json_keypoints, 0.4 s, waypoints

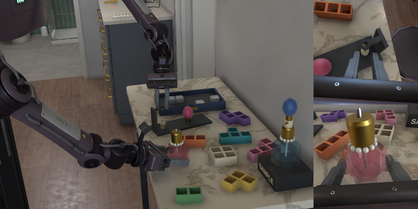R 550 -3 34, 70 62 -34, 66 -75 0, 76. L 450 255 82, 9 -60 -80, -99 -15 0, 22. Base. Camera 756 -1039 657, -23 89 -39, 97 22 -5
{"right": {"points": [466.0, -78.1, 74.6, 518.6, 32.6, 33.8, 582.1, -38.8, 33.9]}, "left": {"points": [438.3, 327.0, 177.4, 428.9, 252.1, 81.9, 470.1, 258.5, 81.9]}, "base": [0.0, 0.0, 0.000]}

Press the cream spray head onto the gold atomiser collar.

{"right": {"points": [466.2, -76.6, 74.3, 521.7, 30.3, 32.9, 578.5, -33.0, 33.0]}, "left": {"points": [440.3, 325.6, 177.5, 430.8, 250.7, 81.9, 472.1, 257.1, 82.0]}, "base": [0.1, 0.0, 0.000]}
